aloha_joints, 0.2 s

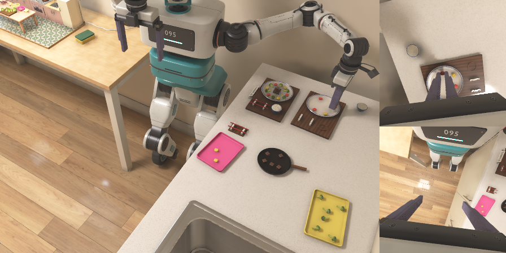R joints 151 3 -114 69 -28 99 -122, 373 4 278, 0 0 -100, 0 100 0, 128. L joints 74 132 -70 95 102 -96 -137, 101 667 45, 1 0 -100, 98 -22 1, 13. Torso joints 288. Base. Camera 1239 559 991, -63 -27 -73, -40 92 0
[1.291, 2.310, -1.219, 1.666, 1.774, -1.684, -2.388, 0.10, 2.632, 0.053, -1.988, 1.209, -0.490, 1.733, -2.130, 1.00, 0.288, 0.000, 0.000, 0.000]

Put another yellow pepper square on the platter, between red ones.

[1.276, 2.304, -1.204, 1.655, 1.780, -1.696, -2.336, 0.09, 2.632, 0.052, -1.988, 1.207, -0.490, 1.734, -2.131, 1.00, 0.288, 0.000, 0.000, 0.000]
